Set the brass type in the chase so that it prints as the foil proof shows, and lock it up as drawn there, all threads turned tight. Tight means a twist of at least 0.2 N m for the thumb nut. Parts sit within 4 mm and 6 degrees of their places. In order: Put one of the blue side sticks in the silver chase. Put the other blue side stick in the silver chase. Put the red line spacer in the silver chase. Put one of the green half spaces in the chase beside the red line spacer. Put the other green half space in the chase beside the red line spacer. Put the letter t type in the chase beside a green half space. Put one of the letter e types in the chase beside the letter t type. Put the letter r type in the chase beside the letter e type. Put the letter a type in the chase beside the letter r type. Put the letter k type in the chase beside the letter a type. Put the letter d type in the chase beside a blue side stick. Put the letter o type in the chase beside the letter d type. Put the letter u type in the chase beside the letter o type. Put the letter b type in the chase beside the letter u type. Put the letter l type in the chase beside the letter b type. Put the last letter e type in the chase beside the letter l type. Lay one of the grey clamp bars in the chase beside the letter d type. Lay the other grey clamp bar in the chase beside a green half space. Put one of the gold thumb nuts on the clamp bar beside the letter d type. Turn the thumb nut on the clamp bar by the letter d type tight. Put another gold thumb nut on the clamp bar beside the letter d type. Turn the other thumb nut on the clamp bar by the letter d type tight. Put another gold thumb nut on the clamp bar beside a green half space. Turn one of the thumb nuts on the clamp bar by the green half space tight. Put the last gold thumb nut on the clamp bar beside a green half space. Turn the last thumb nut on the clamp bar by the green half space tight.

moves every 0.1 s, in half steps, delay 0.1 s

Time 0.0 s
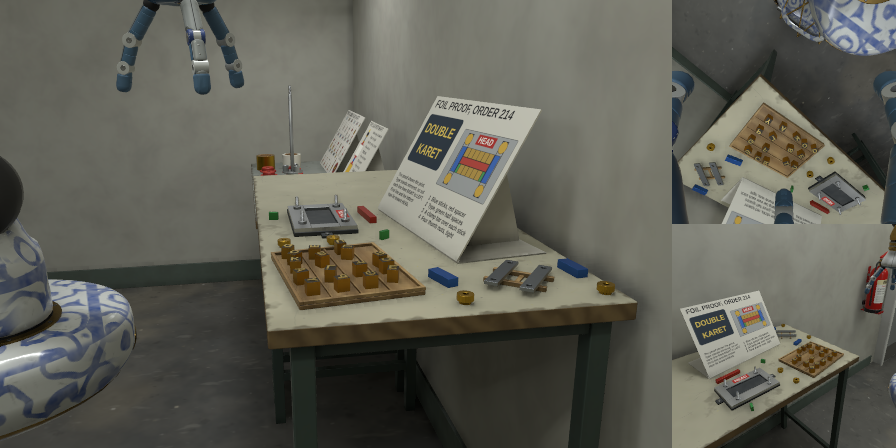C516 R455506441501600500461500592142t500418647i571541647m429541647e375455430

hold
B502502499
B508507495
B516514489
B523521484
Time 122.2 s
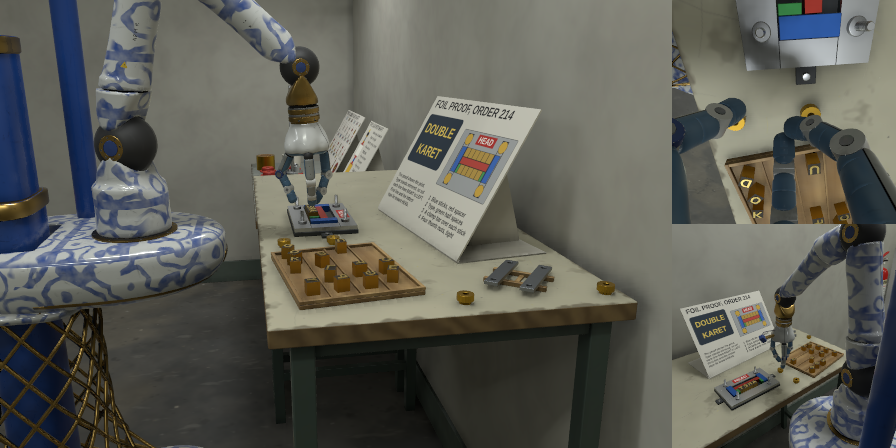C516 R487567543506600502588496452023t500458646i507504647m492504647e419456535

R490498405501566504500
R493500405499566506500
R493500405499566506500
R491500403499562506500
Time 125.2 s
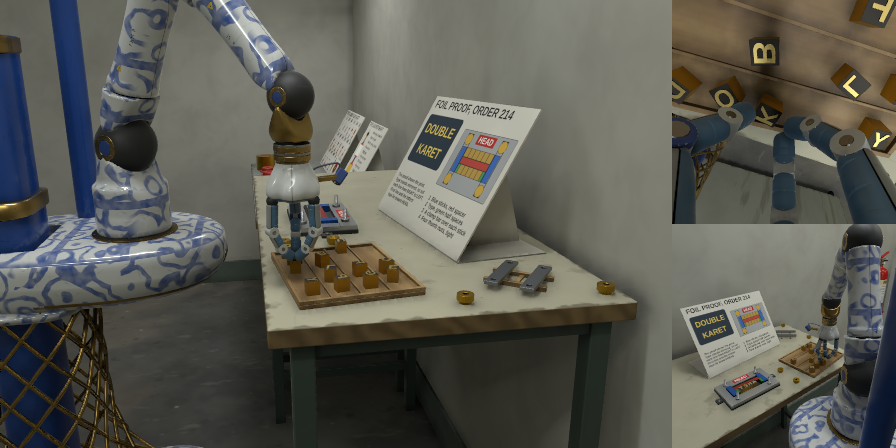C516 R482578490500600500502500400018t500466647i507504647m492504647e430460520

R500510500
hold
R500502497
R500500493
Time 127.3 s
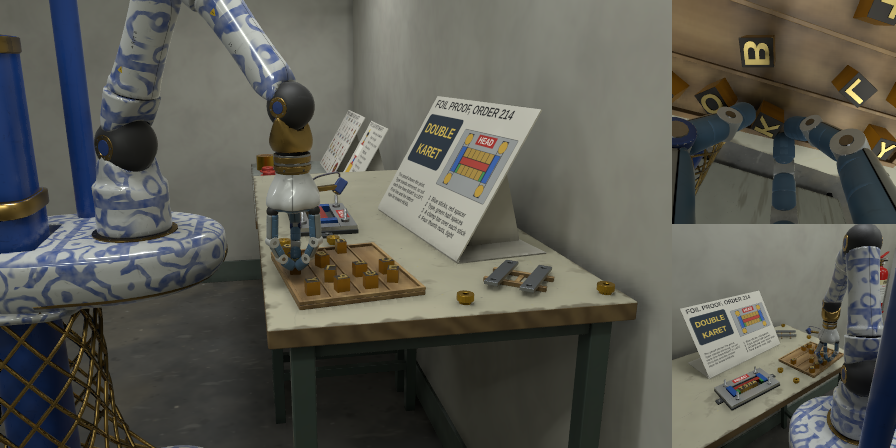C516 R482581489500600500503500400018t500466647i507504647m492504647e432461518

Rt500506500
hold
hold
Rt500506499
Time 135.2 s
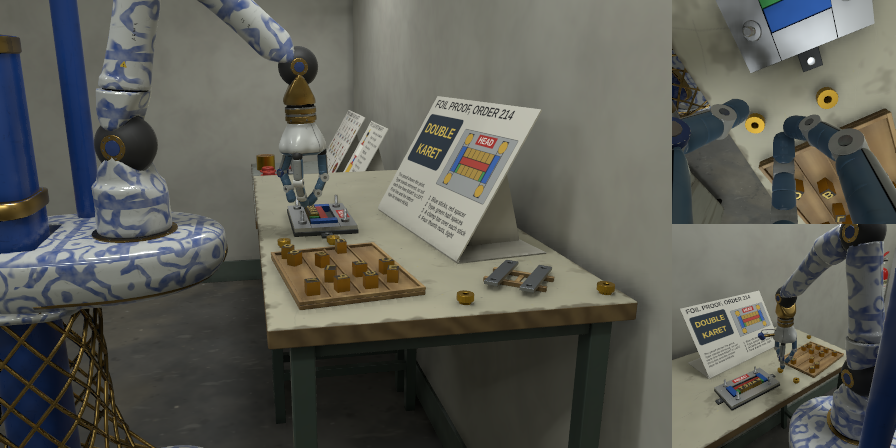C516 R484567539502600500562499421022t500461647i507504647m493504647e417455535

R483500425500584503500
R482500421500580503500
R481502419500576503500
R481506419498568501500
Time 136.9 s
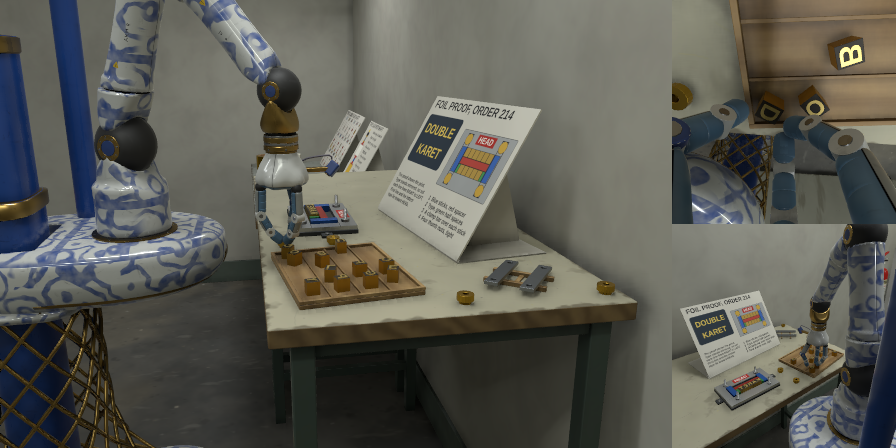C516 R476577509500600500471500404022t500461647i507504647m493504647e422457529

R500510500
R500510500
R500512500e504502489
R500512500
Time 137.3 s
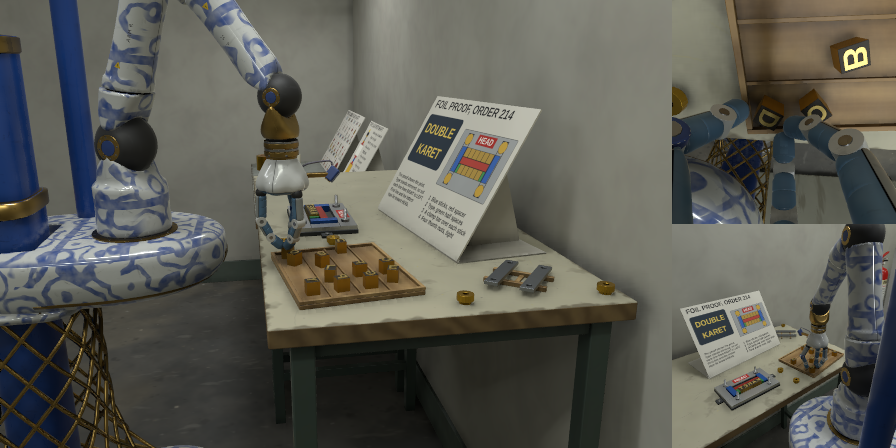C516 R476579510500600500471500404022t500461647i507504647m493504647e424457528

R500510500
R501508502
Ri499500499
Ri500501499
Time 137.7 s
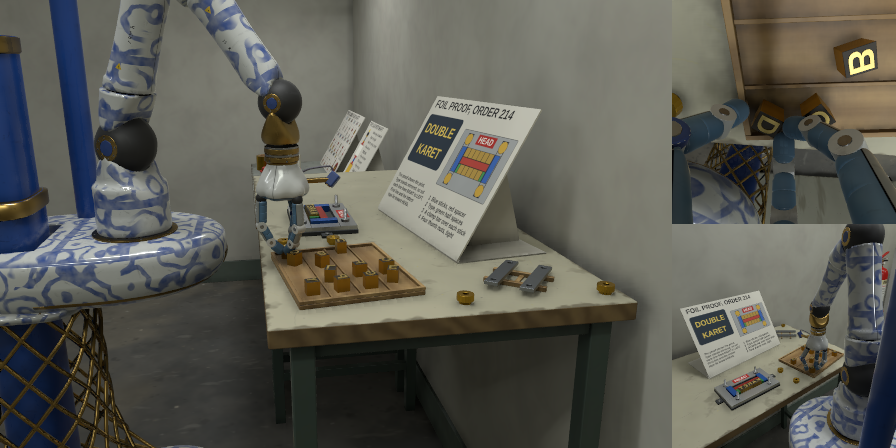C516 R476581510500600500471500404021t500461647i506503647m492504647e425458527

R500500500
Rt500502499i501502499
Rt500511500i502502500
Ri502503501
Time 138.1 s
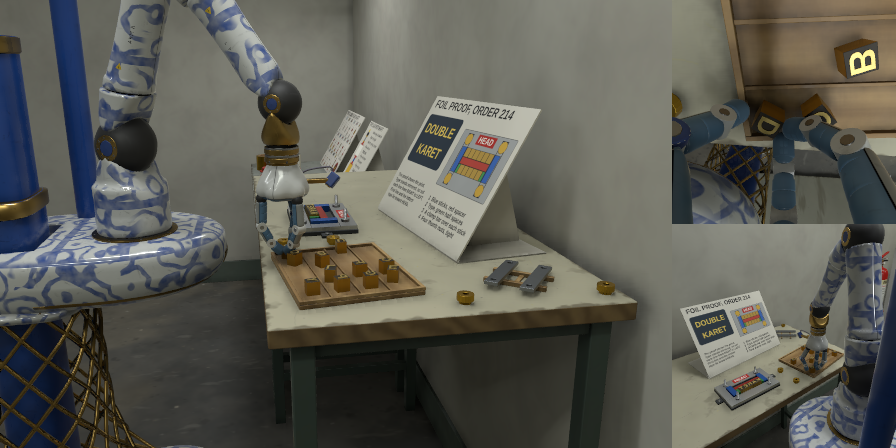C516 R476581510500600500471500404019t500464646i507504645m492504647e425458527

Ri502502502
Rt500505499i502502503
Rt500506498i500500502
Rt500507498i499499502m501498498
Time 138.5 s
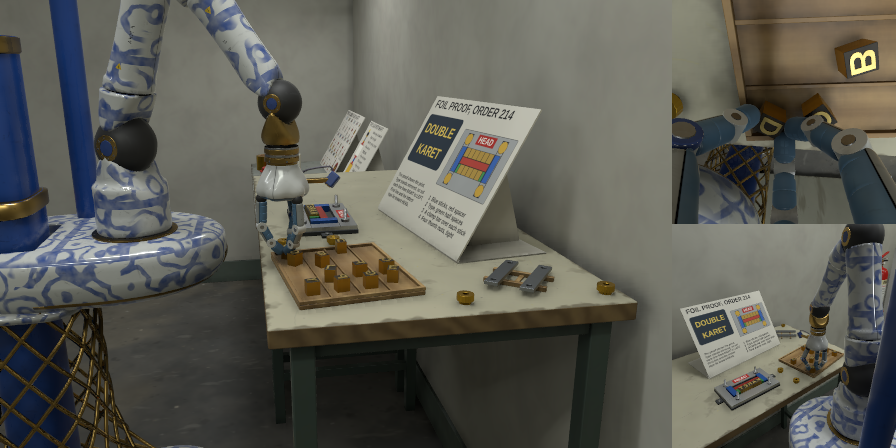C516 R476581510500600500471500404016t500470647i507505647m493505647e425458527

Rt500508498
Rt500508498i500497500m502496497
Ri500496499m503495497
Ri502495497m504493496
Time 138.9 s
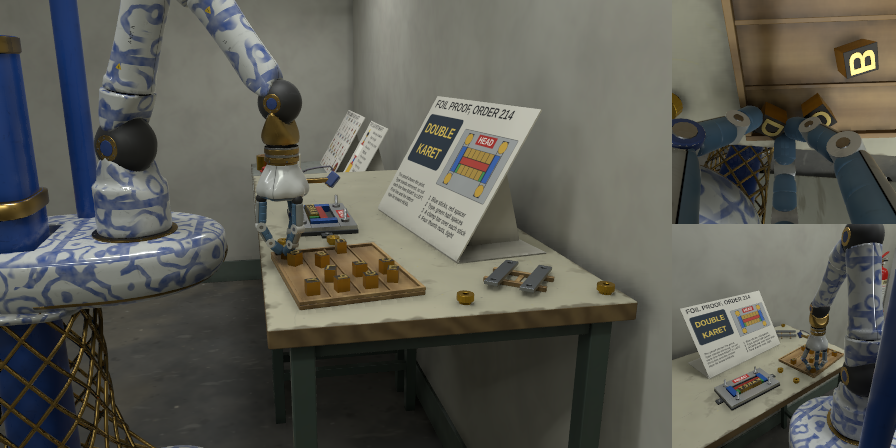C516 R476581510500600500471500404014t500472647i506505648m492505646e425458527

hold
hold
hold
hold
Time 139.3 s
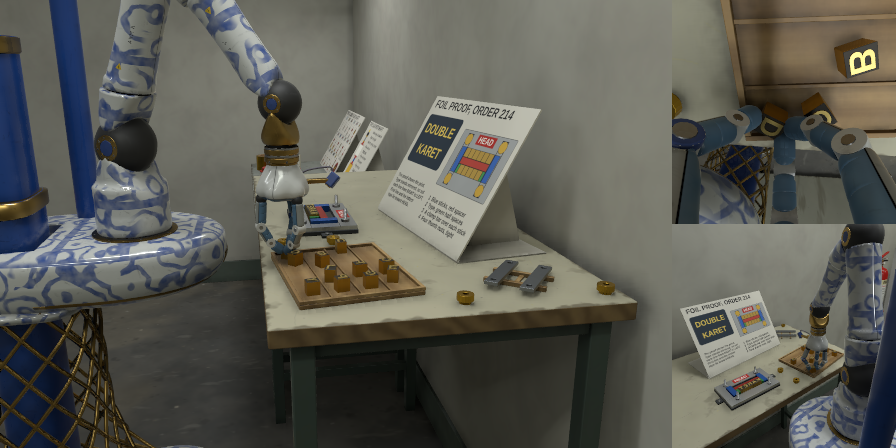C516 R476581510500600500471500404014t500472647i508504646m493504645e425458527

R500482500
R501462502502496499500
R503446513502476499500
R507440525500452500500t500500499i498500500m499499502
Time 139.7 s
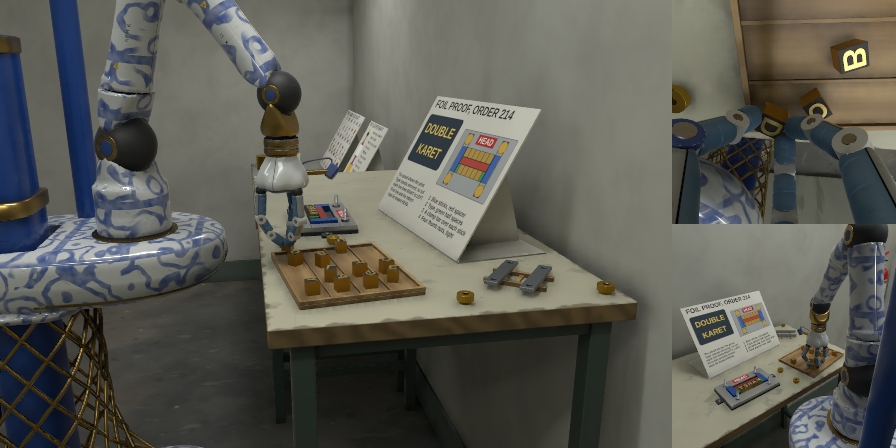C516 R476576510501600500473501404014t500472647i508504646m494504645e422457528

R511452537500426500500i496499501
R513472543500410500500t500501498i495499501m500497502
R514486545500402500500t500504498i495498500
R513494543500402500500t500506498i496497498m502496500
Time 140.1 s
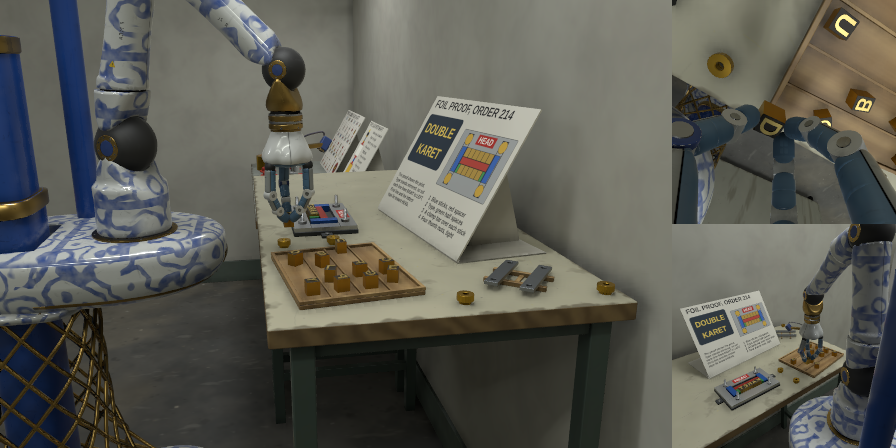C516 R479567519501600500538499407015t500470646i506505648m492504648e415455532

R512498541500402500500t500508498i498496496m504497497
R512500539501400502500
R511500537501402502500
R510500535503402500500t500501501i502498499m501500497
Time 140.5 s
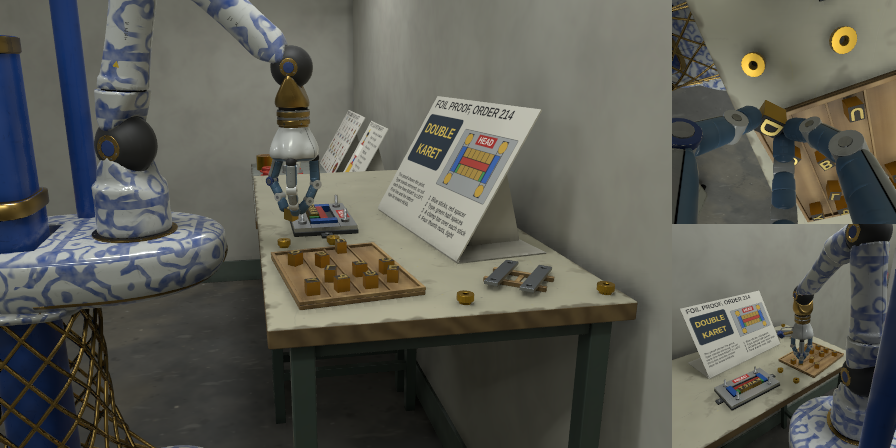C516 R481567527500600500586500448014t500472646i506505647m492504648e416455533

R508498534502402499500i502497499
R508498534502400499500t500502501i502496499m501499497
R510500533500400500500t500504500i501496499m501498498
R510500533500400500500t500506499i500497500m501497500
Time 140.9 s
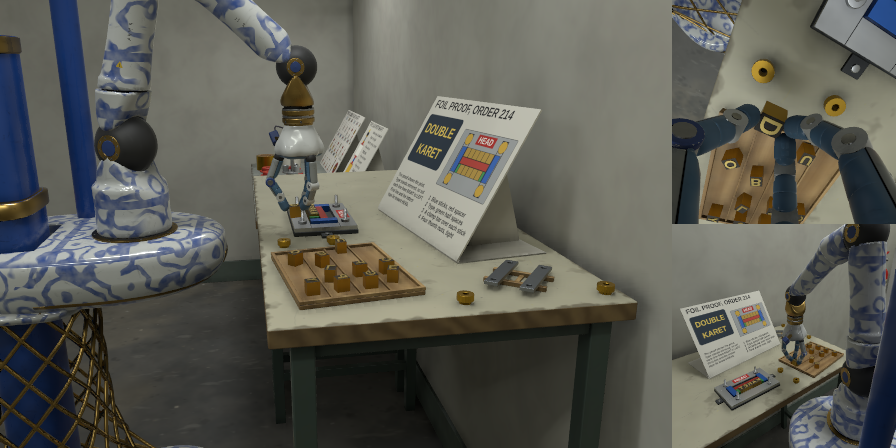C516 R484567535501600500596499527016t500470648i509503646m493505645e418456534

R510500533500400500500t500508497i498497499m500496501
R507500532500402500500
R509500531500402500500
R510498533500400500500t500501499i498500500m500499500
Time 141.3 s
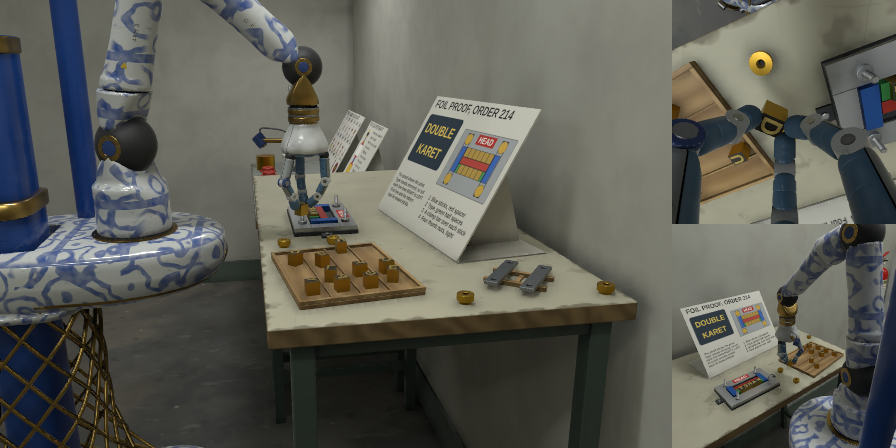C516 R485567541500600500562500579015t500471647i508504647m493505647e420456534

R510498533500400500500i497500500m500498500
R508500534500400500500t500501498i496499500m500497500
R508500534500402500500t500503497i495498498m500496499
R510498535503402500500t500505497i496497497m502496498e518504491
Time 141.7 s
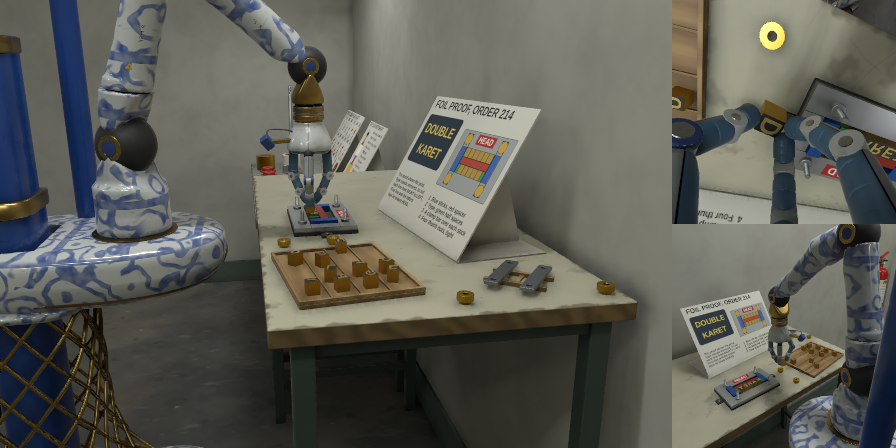C516 R488567549500600500484500599015t500470646i506505647m492504648e423457534

R510498535501402502500t500507498m503496497e520506490
R512500536500402500500e520508493
R510500540502402499500e521508494
R513500543502400499500t500501501i502499500m502500499
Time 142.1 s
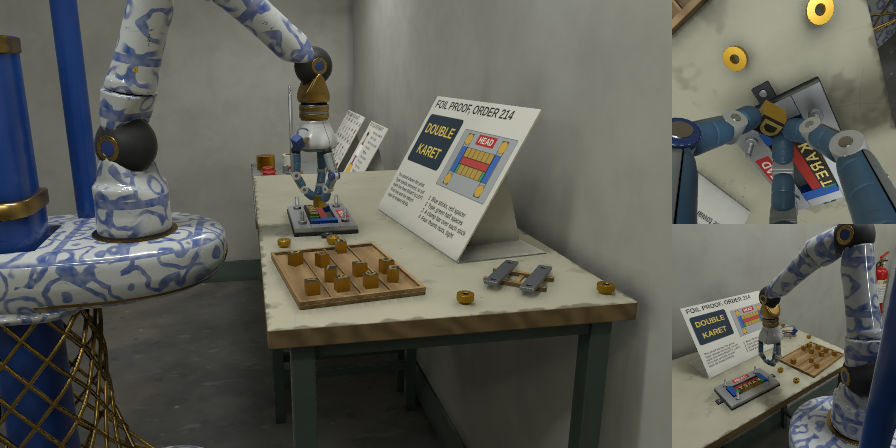C516 R490567557500600500422500563014t500471646i506505646m492504647e428458532

R512502546500402500500t500502502i503498501m504500500
R514506547500408500500t500503502i504497501
R512512546502422499500t500506500m505499499
R510520540502440499500t500507498i501496499m504498498
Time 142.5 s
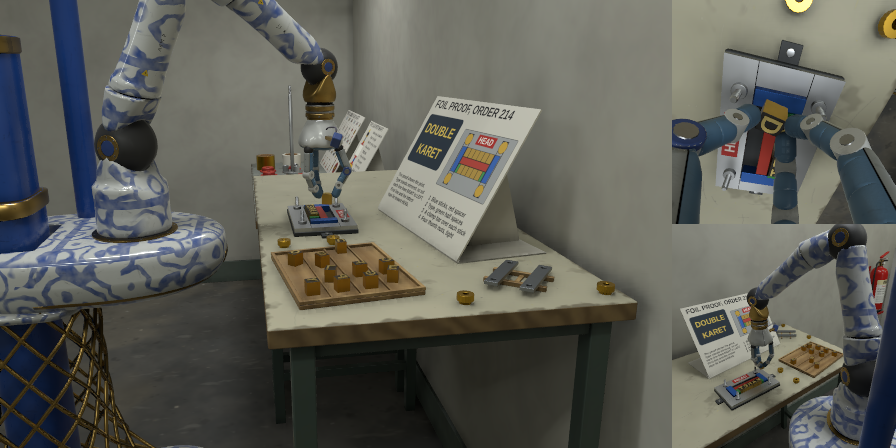C516 R493569567500600500400500501016t500471649i509504648m495506647e435461531

R507526525500468500500t500507496i498497497m502496497
R504526512
R501516504
R500504500502500499500
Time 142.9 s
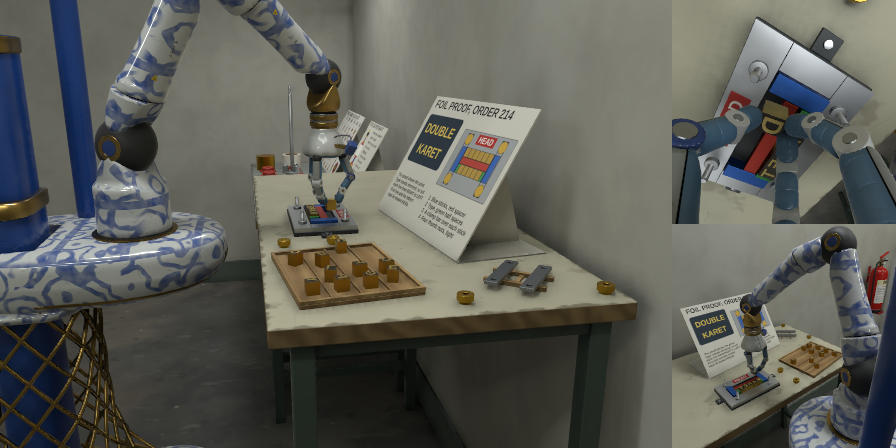C516 R494574571500600500401500487015t500472647i510504647m495506646e441464531

hold
hold
R500500500500502500500
R502502503503512498500
